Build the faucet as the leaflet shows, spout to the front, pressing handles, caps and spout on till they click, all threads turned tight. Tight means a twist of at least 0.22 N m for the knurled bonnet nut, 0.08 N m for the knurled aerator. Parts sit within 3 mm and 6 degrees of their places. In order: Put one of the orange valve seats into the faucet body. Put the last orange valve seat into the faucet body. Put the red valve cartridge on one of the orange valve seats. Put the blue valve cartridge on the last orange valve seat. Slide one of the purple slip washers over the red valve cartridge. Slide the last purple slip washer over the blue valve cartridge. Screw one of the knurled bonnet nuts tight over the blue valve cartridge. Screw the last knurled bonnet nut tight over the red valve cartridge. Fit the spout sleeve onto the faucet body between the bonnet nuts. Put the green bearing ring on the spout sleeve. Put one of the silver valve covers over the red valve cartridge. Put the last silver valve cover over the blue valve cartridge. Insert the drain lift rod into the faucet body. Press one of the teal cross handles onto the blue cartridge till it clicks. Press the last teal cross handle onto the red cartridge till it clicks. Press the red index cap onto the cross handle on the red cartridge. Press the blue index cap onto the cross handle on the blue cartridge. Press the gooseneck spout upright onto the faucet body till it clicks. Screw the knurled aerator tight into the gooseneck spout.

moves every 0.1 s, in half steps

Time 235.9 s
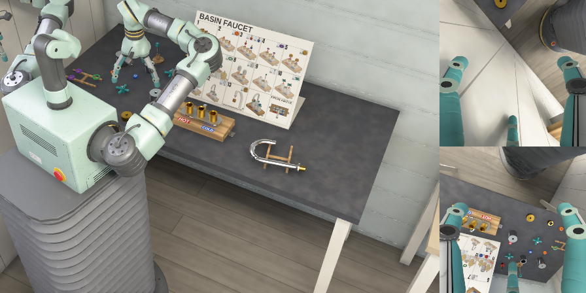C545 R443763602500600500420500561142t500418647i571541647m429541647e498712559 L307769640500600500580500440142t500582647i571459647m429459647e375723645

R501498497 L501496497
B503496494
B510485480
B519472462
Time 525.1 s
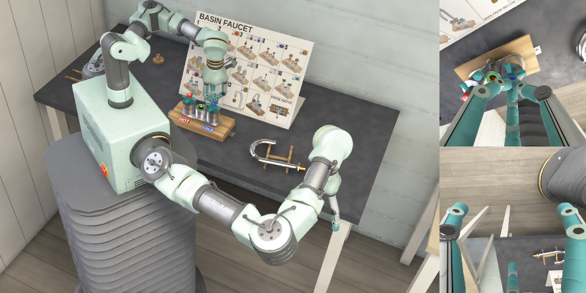C545 R576772473500600500448500585142t500418647i571541647m429541647e538733417 L506803619500600500594501466000t500506647i507496647m493495647e448742658

L496530502i495503497
L497526500t500492496i490506495m510507495
L497528500500500500500t500484491i481512487m519512487
Lt500477485i473516478m527517478
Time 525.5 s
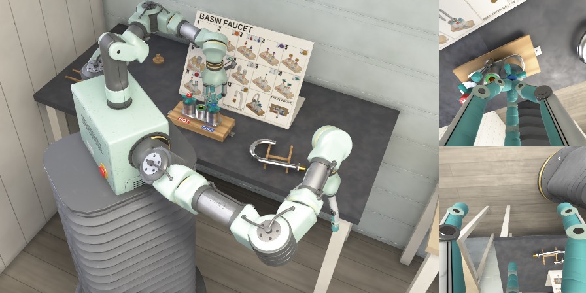C545 R576772473500600500448500585142t500418647i571541647m429541647e538733417 L507803619501600501594499466000t500504646i506495646m494495646e448743658

Lt500478486
Li474516479
L495524503
hold
L495518503
L495510503
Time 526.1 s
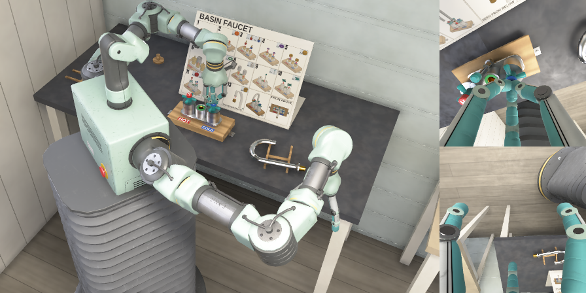C545 R576772473500600500448500585142t500418647i571541647m429541647e539733417 L507804619501600501594499466000t500504646i506495646m495495646e448743658

L495500503
L495494503
L493490502t500482488i478514482m522515482
L494490501t500496495i491506492m509507492
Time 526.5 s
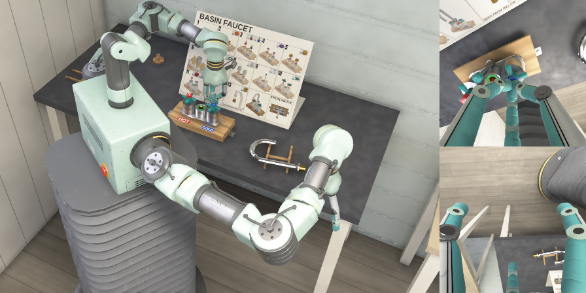C545 R576772473500600500448500585142t500418647i571541647m429541647e538733417 L507803620500600500594500466000t500504646i506496646m495495646e448742658

Lt500512499i507497499m492497499
L497494498t500517501i513493501m486493501
hold
Lt500508501
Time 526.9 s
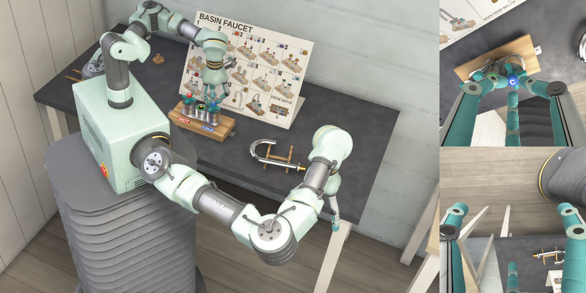C545 R576772473500600500448500585142t500418647i571541647m429541647e538733417 L506802619500600501594500466024t500521647i517490647m483490647e448742658

hold
hold
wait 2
L497508500m501500499
L494518501i498501499m502501499
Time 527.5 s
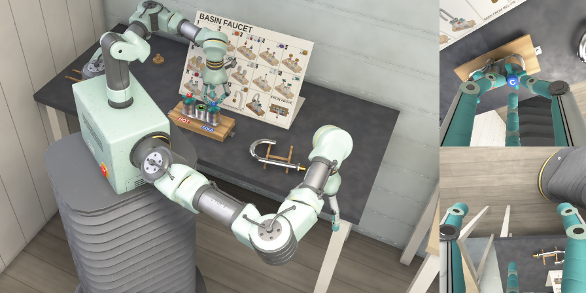C545 R576772473500600500448500585142t500418647i571541647m429541647e538733417 L506803619500600501594500466028t500522646i519489647m481489647e448742658

L494522501t500499500i499500500m501501500
L496516502
L497508500
hold
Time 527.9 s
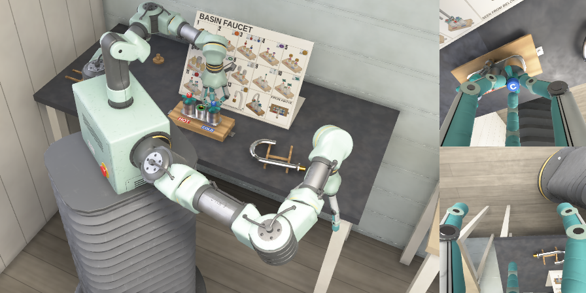C545 R576772473500600500448500585142t500418647i571541647m429541647e538733417 L506806619500600500594500466026t500521646i518489647m482490647e448744659

hold
Lt500496500i496503500m504502500
Li495503500m505502500
Lt500495500i495503500m505503500
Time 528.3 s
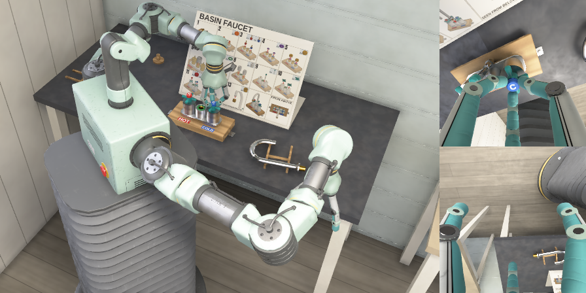C545 R576772473500600500448500585142t500418647i571541647m429541647e538733417 L506806619500600501594500466019t500518647i515491647m485491647e448744659

Lt500499500i498501499m502501499
Lt500497498i495503497m504503497
Lt500494497i491506495m508505495
Lt500493496i490506494m509505495
L497498500t500493497
Li491505495
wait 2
L497496500
L497494500
hold
L497494500
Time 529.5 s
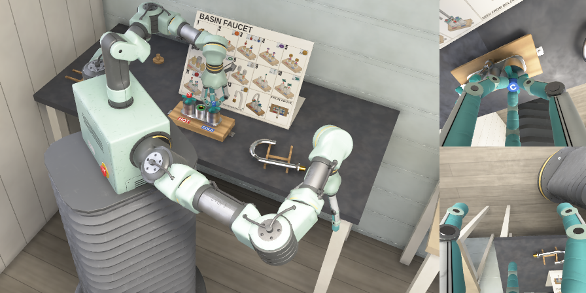C545 R576772473500600500448500585142t500418647i571541647m429541647e538733417 L506806619500600500594500466016t500517646i514492646m486492646e448744659

L497494500
hold
L497494500t500492496i490506495m509506495
Lt500491496i489507494m511507495
Lt500490495i487507493m512507493
hold
Lm512507493
hold
Lt500495498i494504497m506504497
L497496500t500501500i500501500m500501500
Lt500502500i501499500m499499500
L497498500t500503500i502499500m498499500
Li502499499m498499499
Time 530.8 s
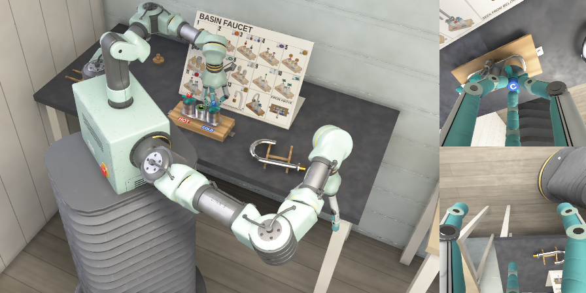C545 R576772473500600500448500585142t500418647i571541647m429541647e538733417 L506806619500600501594500466021t500520646i515491647m485491646e448744659

Lt500501500
Li502499500m498499500
Li502499500
L497492500t500505501i505497501m495497501
L496458499t500509501i508495501m492495501
L502428494500504500500
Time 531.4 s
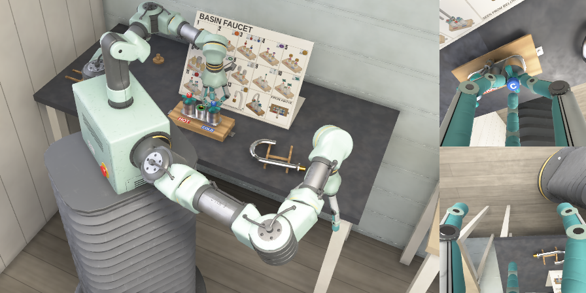C545 R576772473500600500448500585142t500418647i571541647m429541647e538733417 L506804619500600501594500466032t500524647i521488647m480488647e448743659

L532436472500522500500
L569470445500546500500
L597500424500564500500
L612514412500572500500
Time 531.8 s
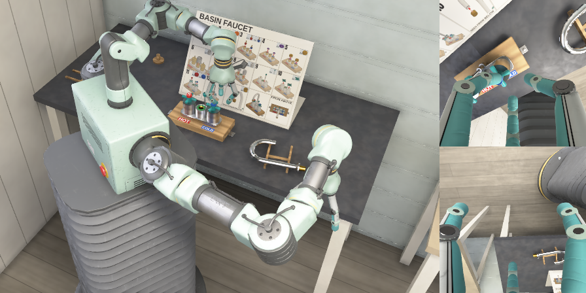C545 R576772473500600500448500585142t500418647i571541647m429541647e538733417 L516797612500600501585500447042t500529647i525486647m475486647e459737653

L615516407500576500500
L615516407500576500500
L613514408498576499500
L613514408500576497500
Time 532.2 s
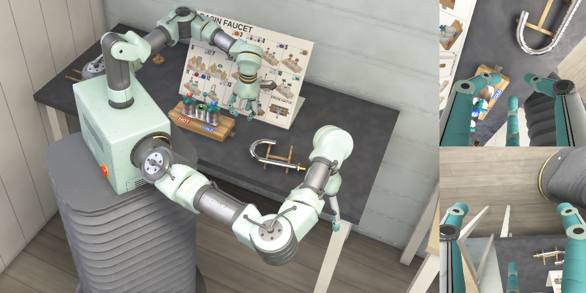C545 R576772473500600500448500585142t500418647i571541647m429541647e538733417 L536800596499600500553501415042t500529647i525486647m475486647e480736638

L614514409500578497500
L615514407500578497500
L616514410498578499500
L610514411501574498500
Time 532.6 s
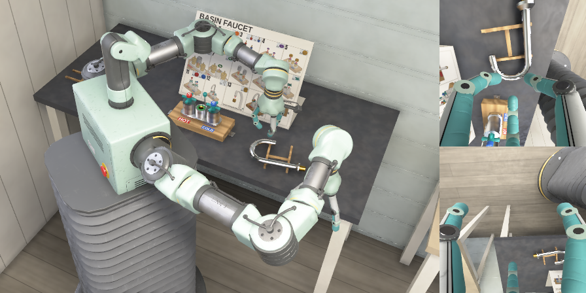C545 R576772473500600500448500585142t500418647i571541647m429541647e538733417 L556803580499600500510500401042t500529647i525486647m475486647e496737617

L592512425501562498500
L569508445500548497500
L539502470500528497500
hold
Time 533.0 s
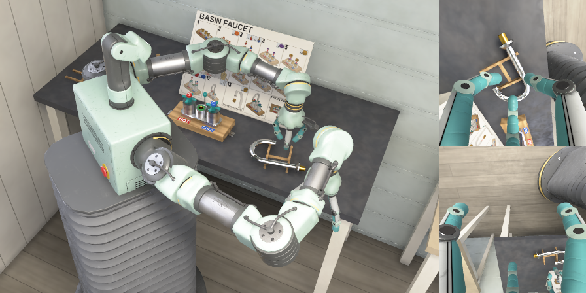C545 R576773473500600500448500585142t500418647i571541647m429541647e538733417 L570805569499600500479500402042t500529647i525486647m475486647e505739596

hold
hold
hold
hold
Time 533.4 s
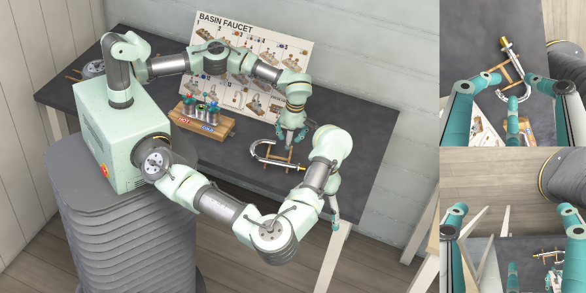C545 R576772473500600500448500585142t500418647i571541647m429541647e538733417 L571805569500600500478500403042t500529647i525486647m475486647e505739595

hold
hold
L493496499
hold
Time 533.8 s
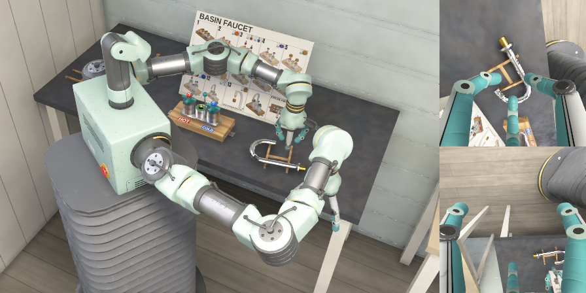C545 R576772473500600500448500585142t500418647i571541647m429541647e538733417 L571805569500600501478501403042t500529647i525486647m475486647e505739595

hold
hold
L471502505500502500500
L447506509
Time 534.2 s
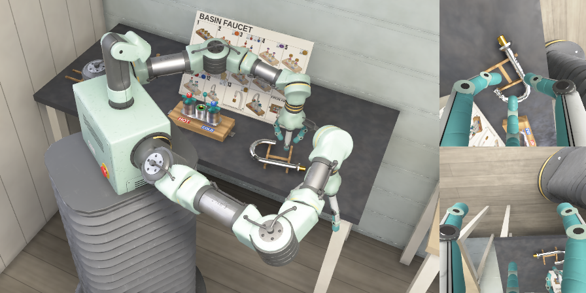C545 R576772473500600500448500585142t500418647i571541647m429541647e538733417 L569806569500600501477501403042t500529647i525486647m475486647e505739597

L433516514
L436528514497502500500
L451542510
L465554506
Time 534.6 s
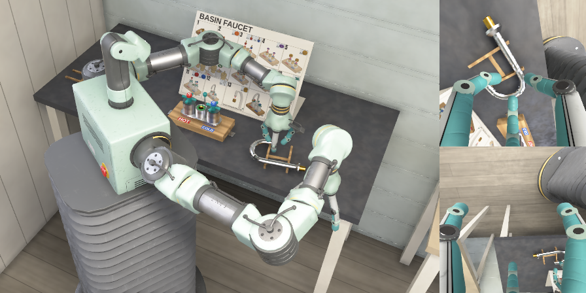C545 R576772473500600500448500585142t500418647i571541647m429541647e538733417 L559811571500600500476500403042t500529647i525486647m475486647e501740609

L480564502
L490570500
L494572501
L496568502
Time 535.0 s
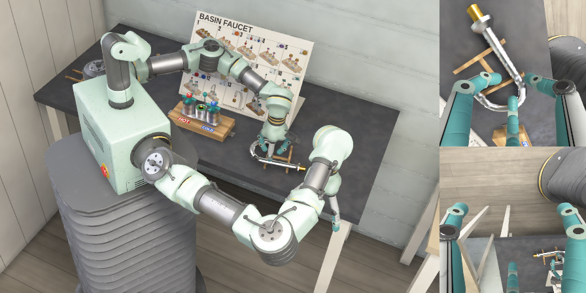C545 R576772473500600500448500585142t500418647i571541647m429541647e538733417 L558824571500600500476500403042t500529647i525486647m475486647e500748610

L496558502e503552490
L497548500
L497530500
hold
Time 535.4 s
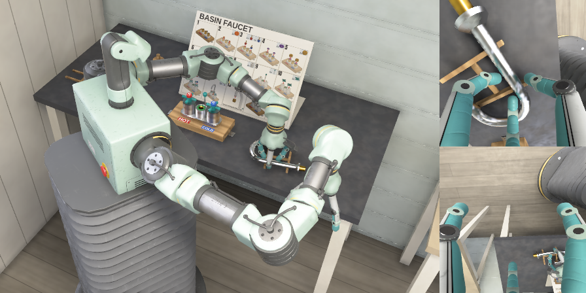C545 R576772473500600500448500585142t500418647i571541647m429541647e538733417 L558832571500600500476499403042t500529647i525486647m475486647e500755609

hold
Lt500495500i495503500m504502500
L496496499t500487500i489507500m511506500
Lt500487500i489507500m511506500
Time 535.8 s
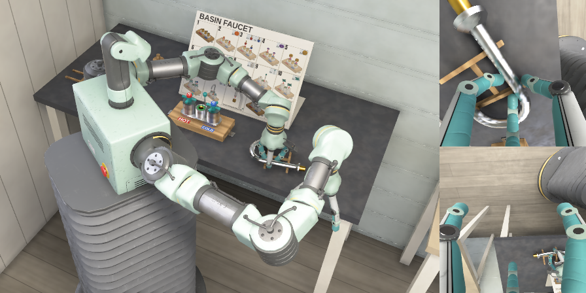C545 R576772473500600500448500585142t500418647i571541647m429541647e538733417 L558832571500600500476500403028t500521647i519489648m481488647e500755609

Lt500487499i489506499m512507499
Lt500487493i483510490m515510491
Lt500474483i470519475m529519476
Lt500466474i465524464m534524464
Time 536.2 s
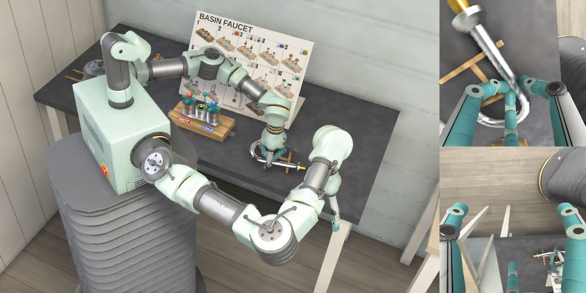C545 R576772473500600500448500585142t500418647i571541647m429541647e538733417 L558832571500600500476499403011t500519647i505491642m494491642e500755609

Lm529522469
Lt500463475i471522470m529522470
hold
hold
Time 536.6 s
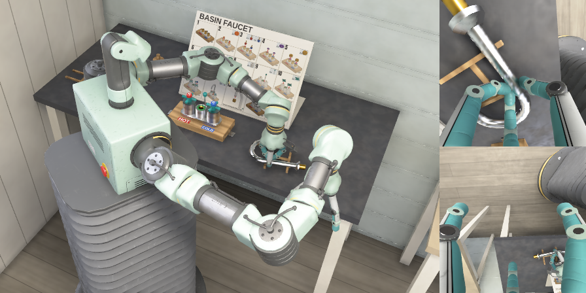C545 R576772473500600500448500585142t500418647i571541647m429541647e538733417 L558832571500600499476499403010t500518646i505491641m494491642e500755609

hold
hold
L499494502
hold
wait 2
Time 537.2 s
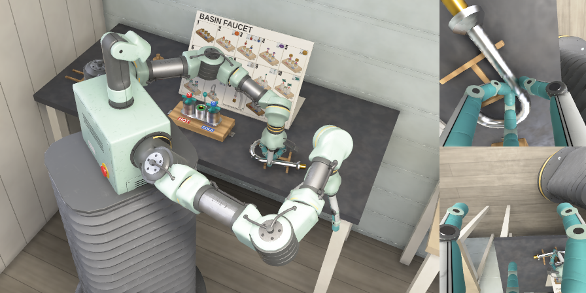C545 R576772473500600500448500585142t500418647i571541647m429541647e538733417 L558832571500600499476499403010t500518646i504491641m494491642e500755609

L496468502
L496436502
L497400500
L497382500
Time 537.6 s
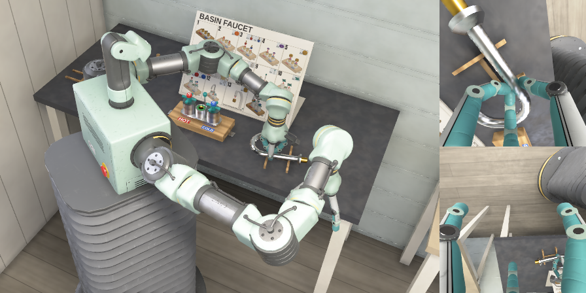C545 R576772473500600500448500585142t500418647i571541647m429541647e538733417 L558821571500600499476499403010t500518646i504491641m494491642e500749610

L496368502
L496364502
L496380499
L496408499
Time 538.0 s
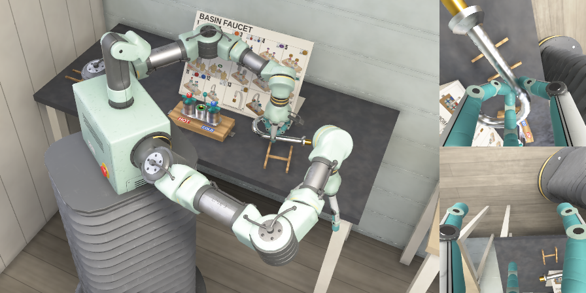C545 R576772473500600500448500585142t500418647i571541647m429541647e538733417 L558800571500600499476500403010t500518646i504491641m494491642e499735611

L496446499
hold
hold
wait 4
L496498502
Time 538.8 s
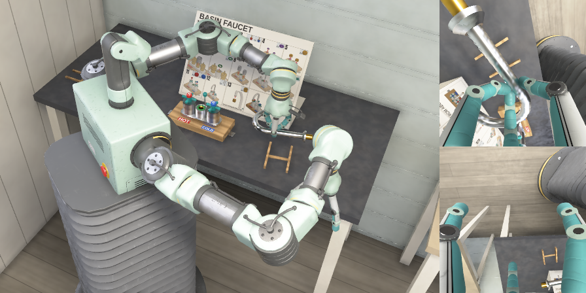C545 R576772473500600500448500585142t500418647i571541647m429541647e538733417 L558795571500600499476499403010t500518646i504491641m494491642e499730610

hold
hold
B498499504
B493497516
B485493532
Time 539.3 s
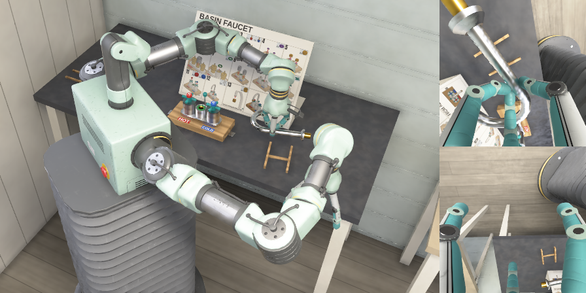C545 R577773476499600500445500584142t500418647i571541647m429541647e539733418 L556796574500600499479499402010t500518646i504491641m494491642e496730610

B478490548
B473487559
L493494496501500499500 B470485566
B469485568
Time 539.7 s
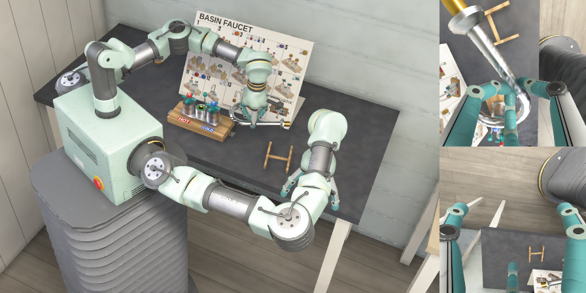C545 R575772490500600500431500573142t500418647i571541647m429541647e549733425 L537795582500600500497500400010t500518646i504491641m494491642e475730609

B471486566
B474488557
B480490545
B487494529
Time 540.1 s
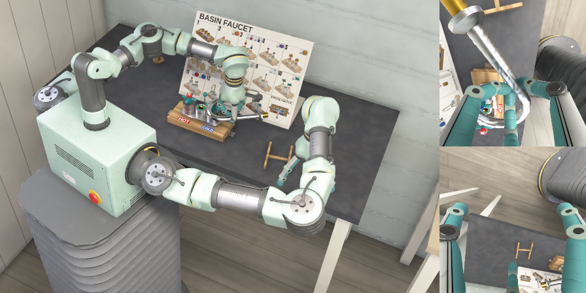C545 R573772502500600500421500561142t500418647i571541647m429541647e557733436 L521796588500600500512500401010t500518646i504491641m494491642e453731603

B495497513
hold
hold
hold
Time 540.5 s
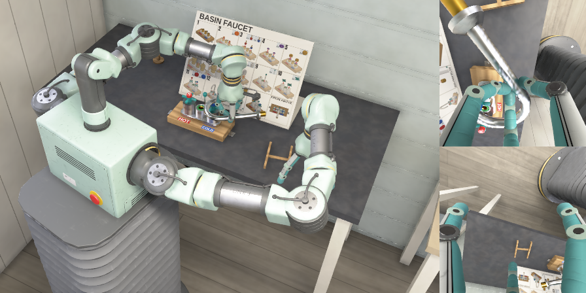C545 R573773504500600499420500560142t500418647i571541647m429541647e558733438 L520796589500600500513500401010t500518646i504491641m494491642e450731602

hold
L493492495
hold
hold
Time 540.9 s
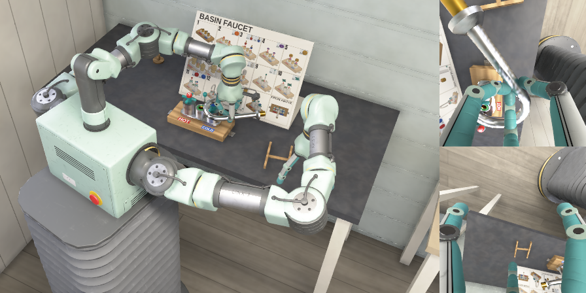C545 R573772503500600500420500560142t500418647i571541647m429541647e558733437 L520795588500600500513500401010t500518646i504491641m494491642e450730602

hold
R482504529500478500500t500504500i497498500m503498500 L492480507495484491500
R467512559500454500500t500512500i490494500m510494500 L485462514490466483500
R449520595500426500500t500512500i490494500m510494500 L474450527478440471500
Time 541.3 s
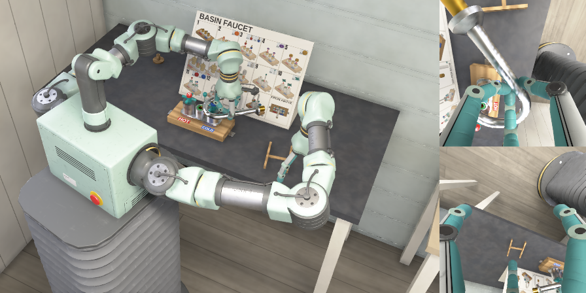C545 R570774509500600500412500547131t500426647i564537647m436537647e559732440 L519792589506600497525495403010t500518646i504491641m494491642e447730605

R437524618500410500500t500510499i491495499m509495499 L464452537468422461500
R431528631500400500500t500506500i491495500m509495500 L459458545456408456500
R431530635502398499500t500505500i490495500m510495500 L457462546448406459500
R432530633502396499500t500505500i490494500m510494500 L458466548437406463500
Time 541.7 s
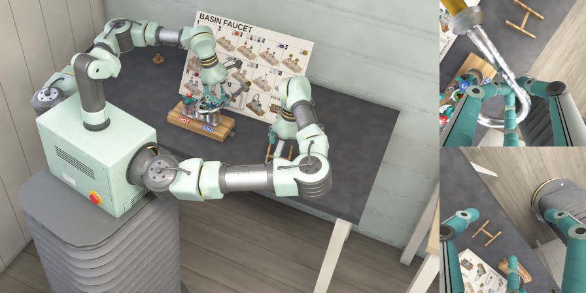C545 R559779531500600499400500490108t500435647i552531647m448531647e563727459 L514785597536592483564462433010t500518646i504491641m494491642e427738620

R434530632503396501500t500506500i490494500m510494500 L458468548430410467500
R433530630501396502500t500507500i490494500m510494500 L457472549423416471500
R434532632501398502500t500508500i490494500m510494500e486490645 L455474550418422474500
R432530633502398499500t500509500i490494500m510494500 L455476550410428476500
